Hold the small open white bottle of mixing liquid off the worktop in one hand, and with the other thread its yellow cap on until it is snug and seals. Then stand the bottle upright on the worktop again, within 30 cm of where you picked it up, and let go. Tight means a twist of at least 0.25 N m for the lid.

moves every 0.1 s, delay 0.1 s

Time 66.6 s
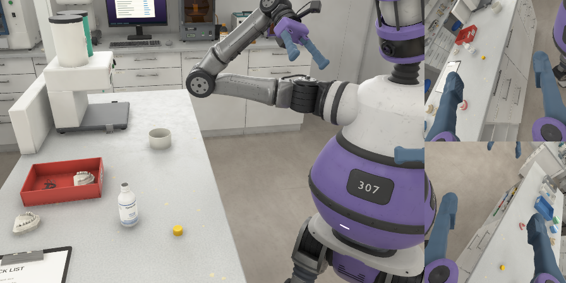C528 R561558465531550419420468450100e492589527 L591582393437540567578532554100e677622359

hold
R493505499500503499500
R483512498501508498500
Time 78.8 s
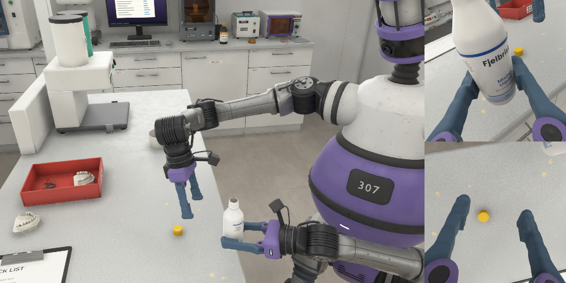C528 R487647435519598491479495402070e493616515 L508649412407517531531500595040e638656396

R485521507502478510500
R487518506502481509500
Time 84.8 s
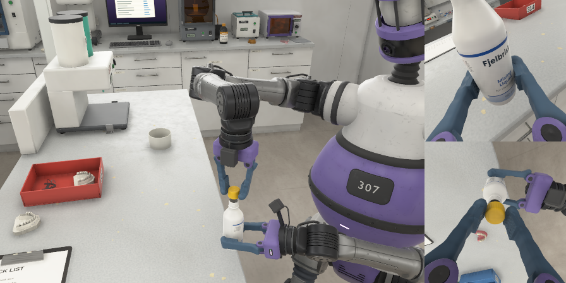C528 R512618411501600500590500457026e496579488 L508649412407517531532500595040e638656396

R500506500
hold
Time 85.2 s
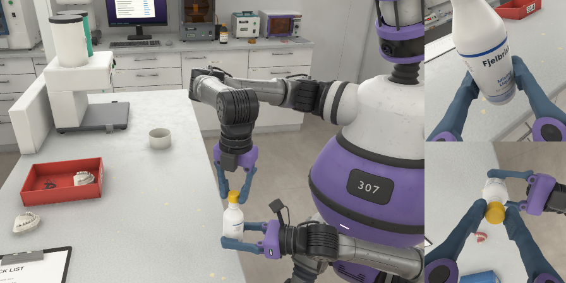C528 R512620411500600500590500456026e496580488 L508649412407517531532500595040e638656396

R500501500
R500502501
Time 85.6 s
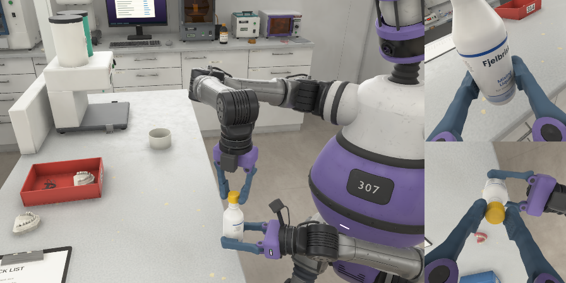C528 R512621412500600500590500456026e496581488 L508649412407517531532500595040e638656396

R500506500
R500505500
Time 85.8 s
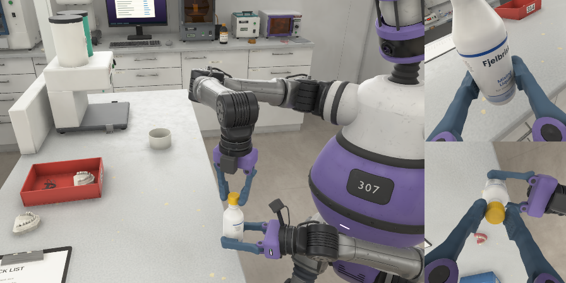C528 R512622411500600500590500456026e496581488 L508649412407517531532500595040e638656396

R501505500
R501505500
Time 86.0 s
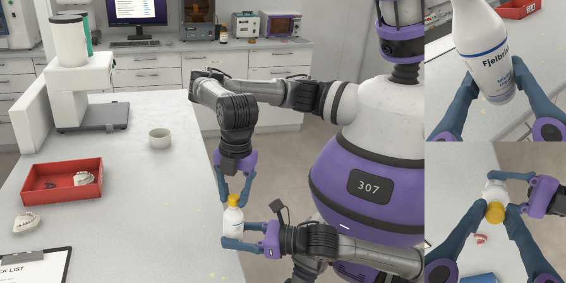C528 R512623412500600500590500456026e495582489 L508649412407517531532500595040e638656396

hold
R500502500
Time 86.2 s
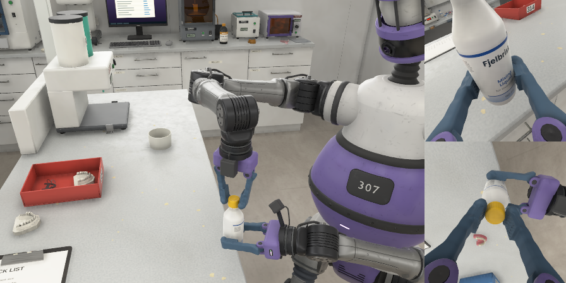C528 R512624411501600500590499456026e495582489 L509649412407517531532500595040e639656396

hold
hold
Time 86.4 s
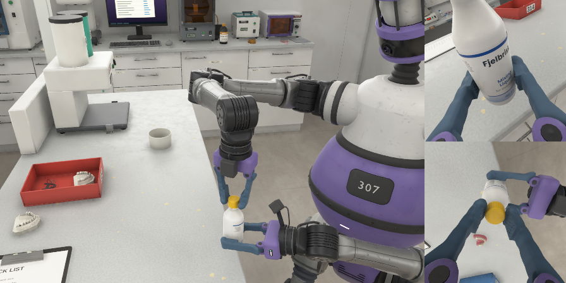C528 R512624411501600500590499456026e495582489 L509649412407517531532500595040e639656396

R500501500500523500500
R500501500501546500500
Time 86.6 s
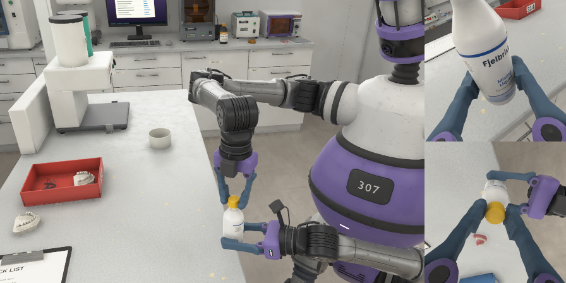C528 R512624411501600500588499453026e495582489 L509649412407517531532500595040e639656396

R500502500501554500500e501494501
R500502500501554500500
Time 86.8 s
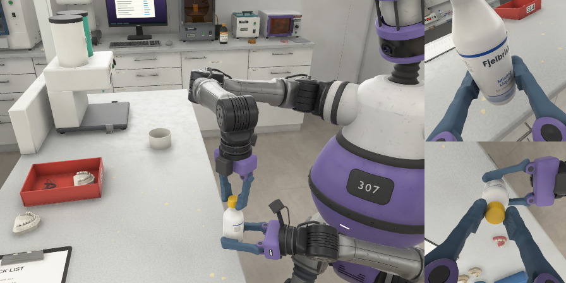C528 R512624411501600500563500422026e495582489 L508649412407517531532499595040e638656396

R500502501501554500500
R500502500501555500500
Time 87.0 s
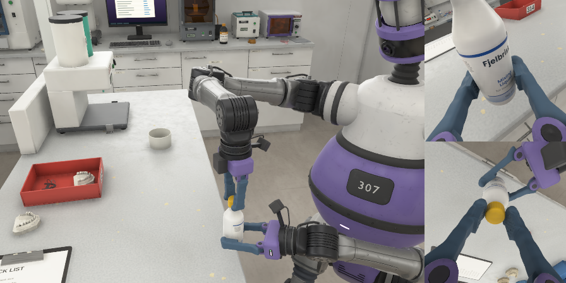C528 R512624411501600500537500407026e496580489 L508649412407517531532499595040e638656396

R500502500501555500500
R500502501501555501500e501494501
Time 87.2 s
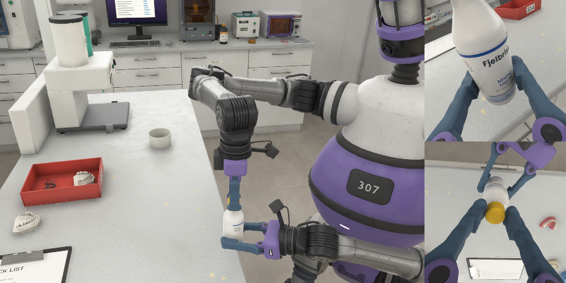C528 R512624411501600500487500401026e496580489 L508649413407517531532499595040e638656396

R500502501501555501500
R500502501501554500500
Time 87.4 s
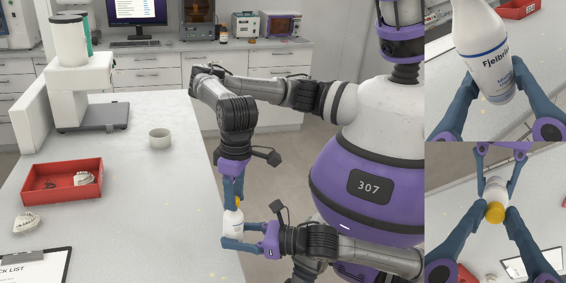C528 R512624411501600500448500415026e496579490 L508649413407517531532500595040e638656396

R500502500501554500500
R500502500501555500500e502493500
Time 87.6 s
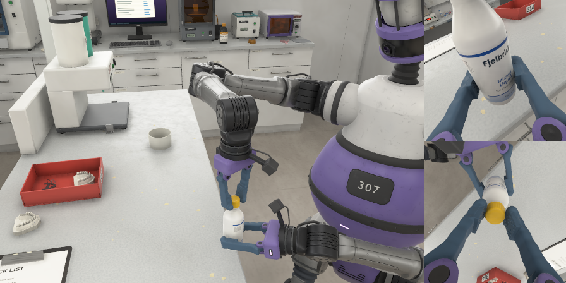C528 R512624411501600500425500434026e496578490 L508649413407517531532500595040e638656396

R500502501501555500500
R501501501501555500500
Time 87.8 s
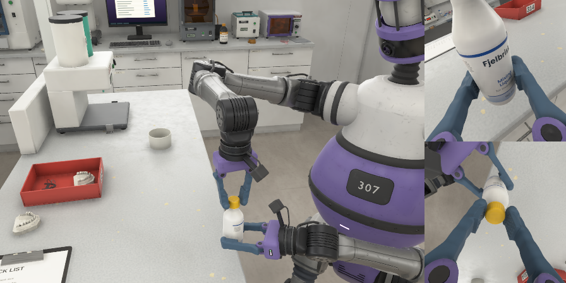C528 R512624411501600500405501470026e496577490 L508649413407517531532500595040e638656396

R500502501501555500500
R500502500501554500500
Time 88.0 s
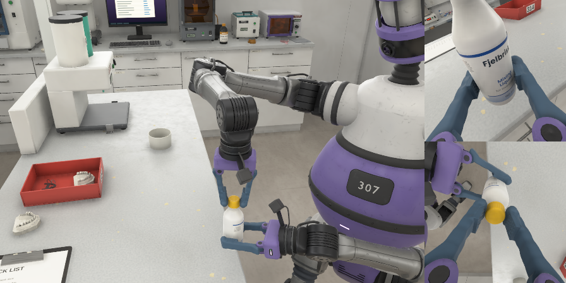C528 R512624412501600500402501521026e497576490 L508649413407517531532500595040e638656396

R500502500501554500500e502493499
R501502500501555500500
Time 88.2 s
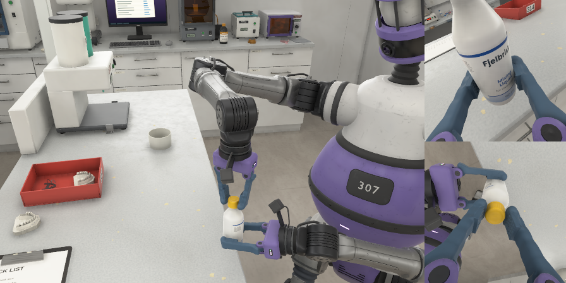C528 R512625411501600499418501557026e497575490 L508649413407517531532500595040e638656396

R501502501501555500500
R501502501502554500500
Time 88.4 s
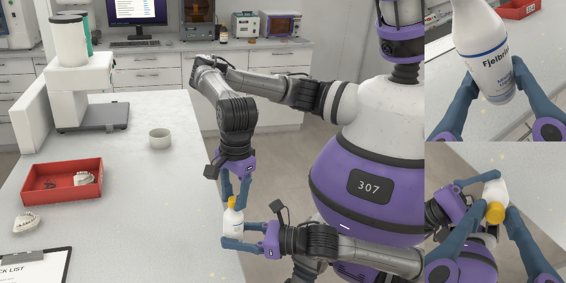C528 R512625411501600499448501586026e497573490 L509649413407517531532500595040e638656396

R500502500502554500500e503492500
R500502500501554500500
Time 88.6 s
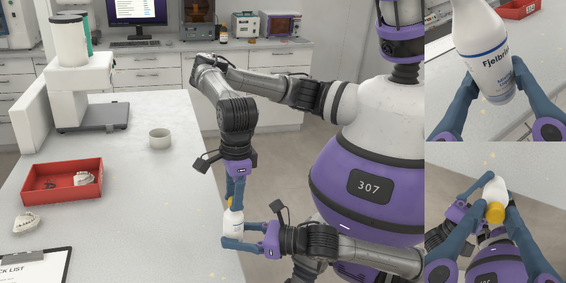C528 R512625411501600500486501599026e497572490 L509649413407517531532500595040e639656396

R501501500501552500500
R500501500501547500500
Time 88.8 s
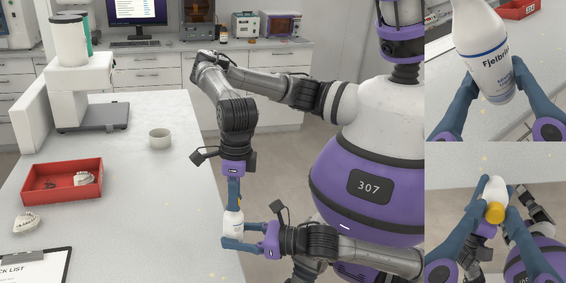C528 R512625411501600499526500597026e498570491 L509649413407517532532499595040e638656396

R500502500501540500500
R500502500501532500500
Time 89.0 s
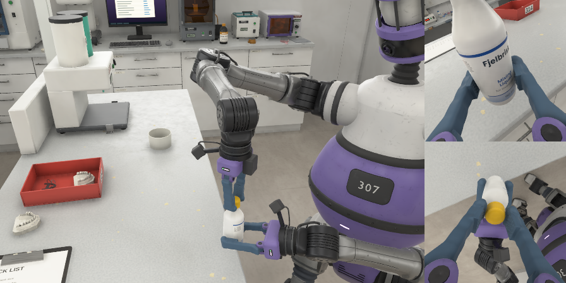C528 R512625411501600500555500584026e498569491 L509649413407517533533499594040e638656396

R500502500501519500500
hold
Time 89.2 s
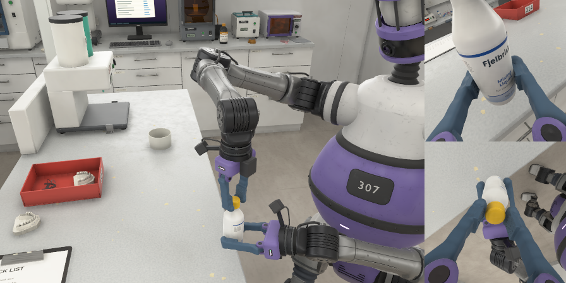C528 R512625411501600500570499571026e499569490 L509649413407517532533500595040e638656396

R500501500
hold
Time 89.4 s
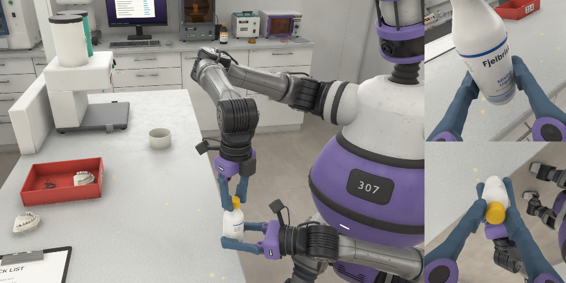C528 R512625411501600501571499570026e499568490 L509649413407517532532500595040e638656396

L500499500500499500540
L500499500500499500540
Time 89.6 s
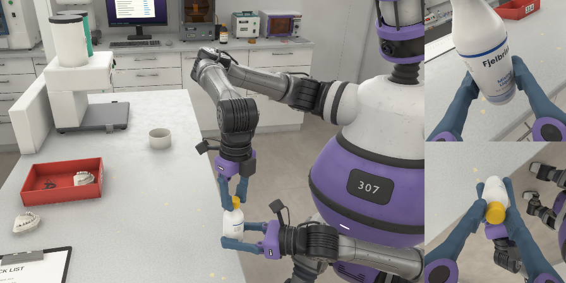C528 R512625411501600501572499570026e499568490 L509649413407517532532500595040e638656396

L500501499499499500540
L500503499499499500525
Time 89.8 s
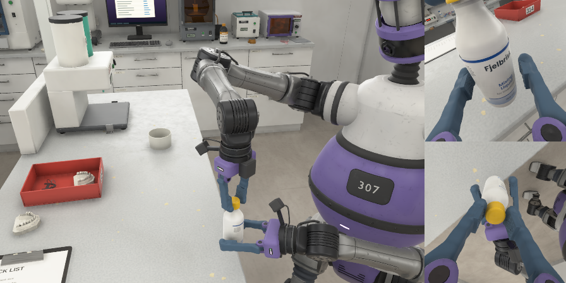C528 R512625411501600501572499569026e499569490 L508648413407517531532500595077e638656396

hold
hold
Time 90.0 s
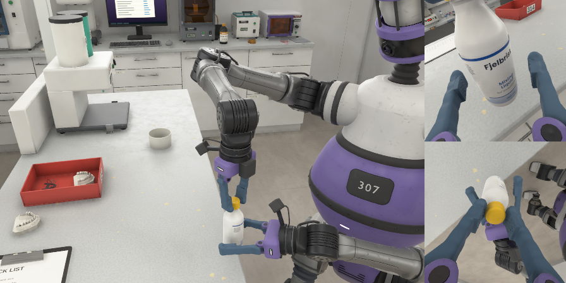C528 R512625411501600501572499569026e499569490 L508649412406517531531500595090e638656396

L502500500
L510498497
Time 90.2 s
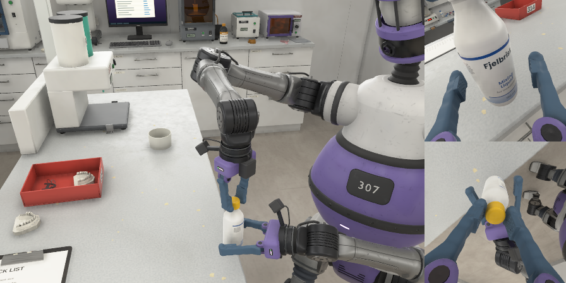C528 R512625411501600501572499569026e499569490 L509649412406517531531500595090e638656396

R499499501e501496502 L519497493
R492500506 L529495490
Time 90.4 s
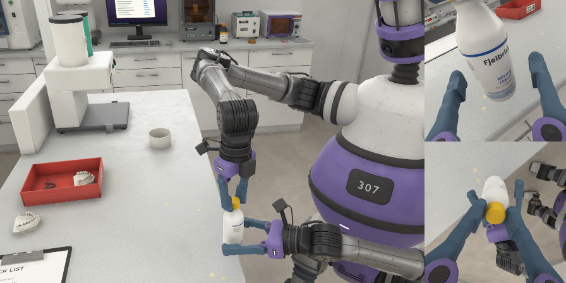C528 R512625411501600501572499569026e499569490 L510648412406517531531500595090e640657396

R484500511 L536492488500500498500
R475501518 L538490488498501491500
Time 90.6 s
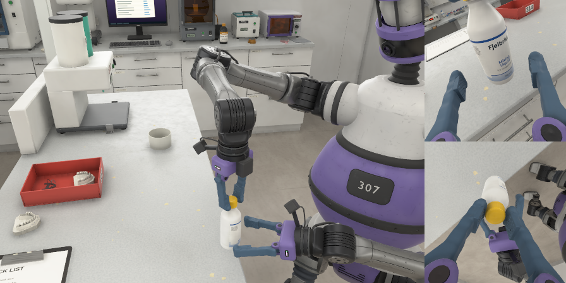C528 R510625413501600501572499569026e499568491 L519647409406518530531500595090e645658393

R467501523 L536488489495501485500
R460501527 L526488491493500481500
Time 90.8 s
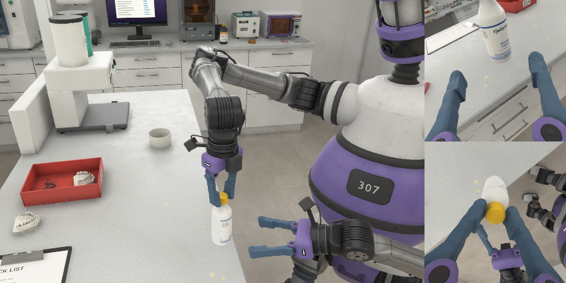C528 R504626417501600501572499569026e497569496 L527644407408526530531500595090e652659390

R455501531 L515491495493500480500
R452502533 L509492497494500482500
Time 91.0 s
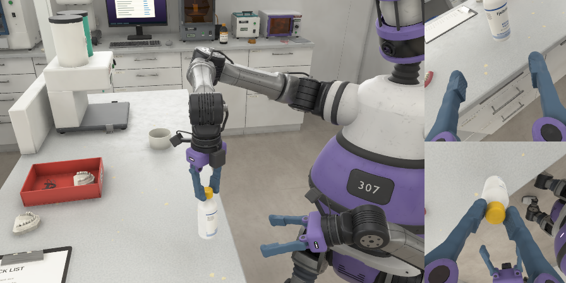C528 R495626423501600500572499569026e495571502 L532642405413541528531500595090e653655384

R451502533 L507493497495500484500
R452502533e498506524 L507494497495500486500
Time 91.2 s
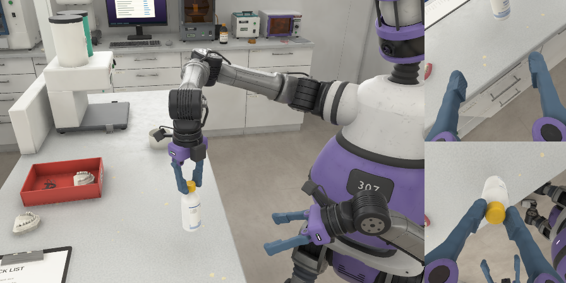C528 R484626431501600500572499569026e494573509 L534640404419553526531500595090e650649380

R452502533e499505521 L506495498496501489500
R452501532e500506519 L504496499497501492500
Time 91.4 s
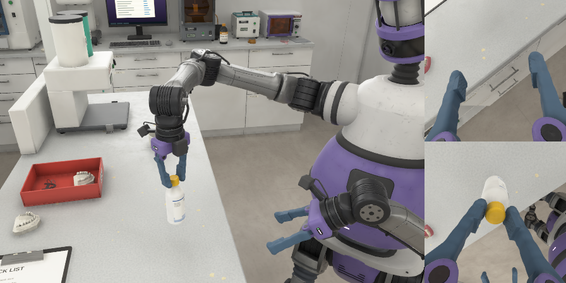C528 R473627438501600501572499569026e493575514 L535639404425561524531501595090e647644378

R454502531500501501500 L503497499498500494500
R458503528
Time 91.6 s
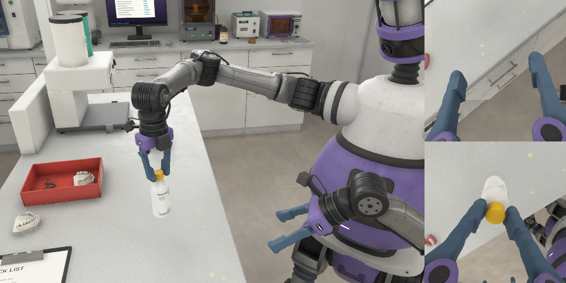C528 R462627445501600500572499569026e493577518 L536638403428565523532501595090e645641377

R463506525
R472513519
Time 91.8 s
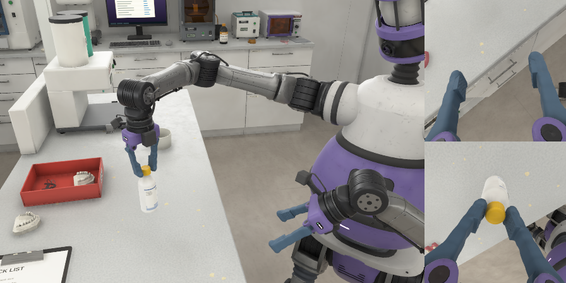C528 R453628451501600500573499569026e493578520 L536638403429567523531501595090e644640376

R481520513
R490522507
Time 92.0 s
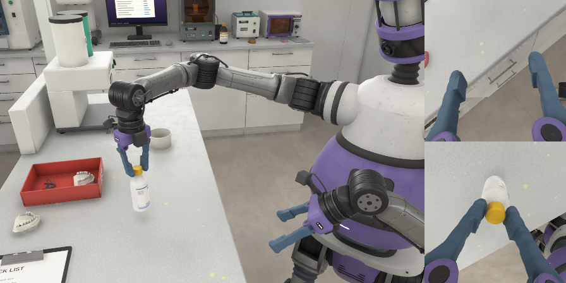C528 R448632455501600500573499569026e493580521 L536638403429567523531501595090e644640376

R497521502500500501500
R500517500
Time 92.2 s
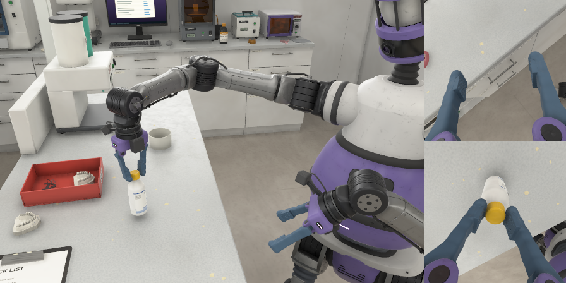C528 R446637456501600500573499569026e492582521 L536638403429567523531501595090e644640376

R500512500
R500507500
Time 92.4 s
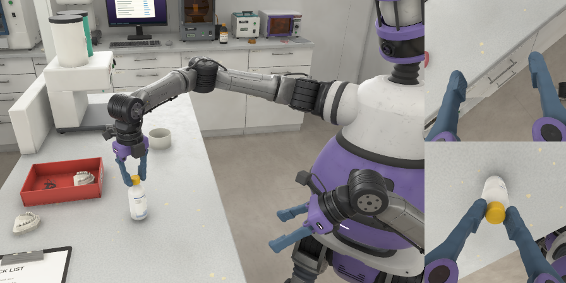C528 R446641456500600500573500569026e492583522 L536638403429567523531500595090e644640376

hold
hold
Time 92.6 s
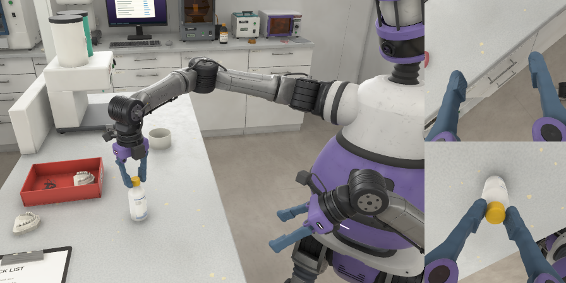C528 R446641456500600500573500569026e492584522 L536638403429567523531501595090e644640376

hold
hold
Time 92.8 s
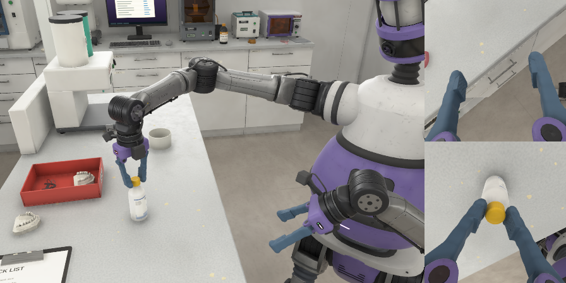C528 R446641456500600500573500569026e492584522 L536638403429567523531501595090e644640376

R500500500
hold
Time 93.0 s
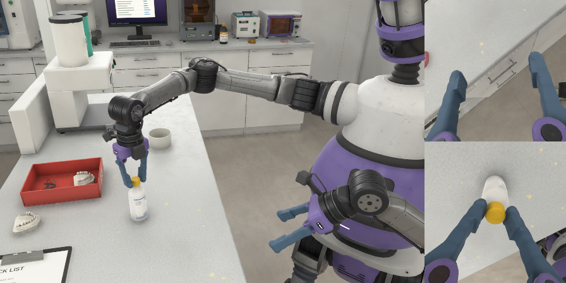C528 R446641456500600500573500569026e492584522 L536638403429567523531501595090e644640376

hold
R500500500
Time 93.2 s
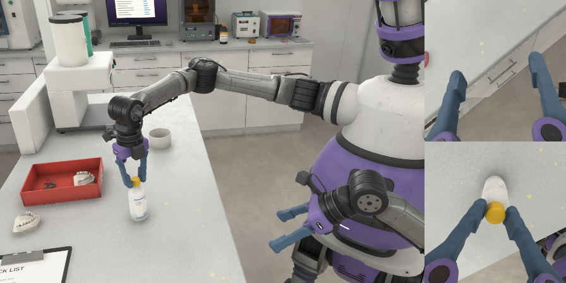C528 R446641456500600500573500569026e492584522 L536638403429567523531500595090e644640376

R500500500500500500540
R500500500500500500540
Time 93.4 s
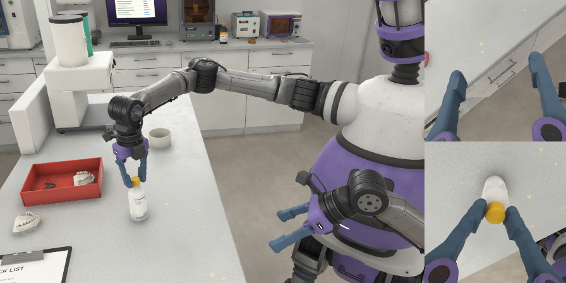C528 R446641456500600500573500569026e492584522 L536638403429567523531501595090e644640376

R500500500500500500540
R500500500500500500540
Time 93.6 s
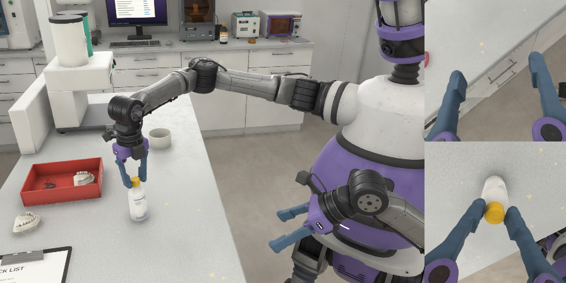C528 R446641456500600501573500569038e492584522 L536638403429567523531501595090e644640376

R500500500500500500520
hold
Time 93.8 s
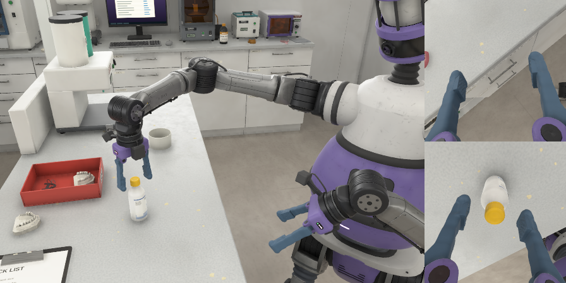C528 R446641456500600501573500569070e492584522 L536638403429567523531501595090e644640376

hold
R500493500
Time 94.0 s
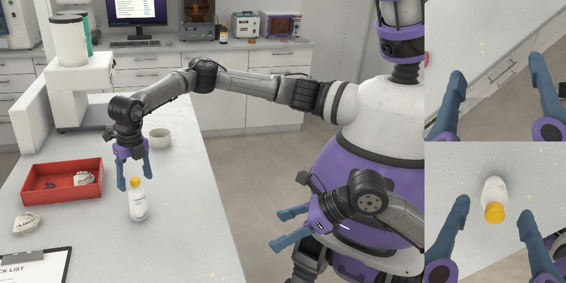C528 R446641456500600501573500569070e492584522 L536638403429567523531501595090e644640376

R501484500
R502474500499500503500
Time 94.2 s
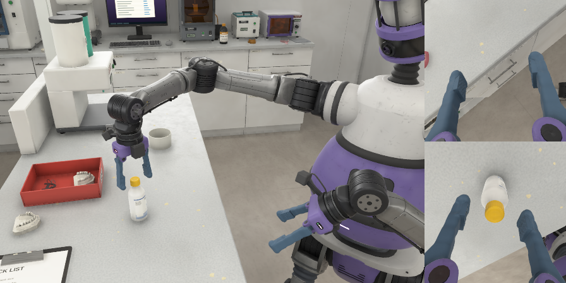C528 R446640456500600501573500569070e492583522 L536638403429567523531501595090e644640376

R504468501497500507500
R507472504494500513500
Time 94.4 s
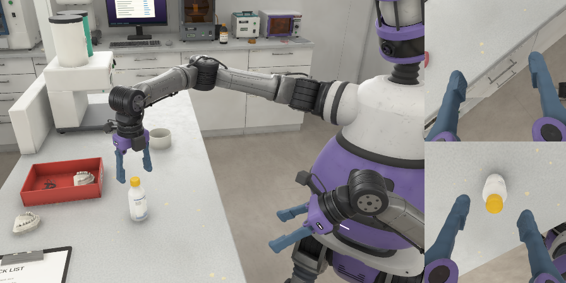C528 R446633456497600499573503569070e492582523 L536638403429567523531500595090e644640376

R510482506492500519500
R512488506491500521500
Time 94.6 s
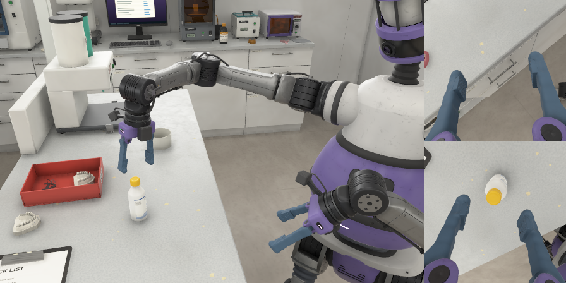C528 R448627457485599494572515568070e493581529 L536638403429567523531500595090e644640376

R512490504491500520500
R510492503492500517500
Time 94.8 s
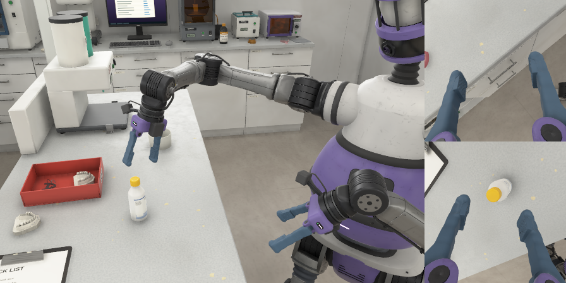C528 R451625459469594487568531566070e495584538 L536638403429567523531500595090e644640376

R509493503493499515500
R507493503494499512500
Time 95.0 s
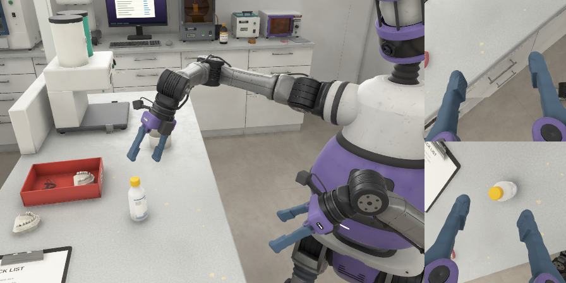C528 R453623459457589482563544564070e497587544 L536638403429567523531500595090e644640376

R506494503495500510500
R504497501497500506500
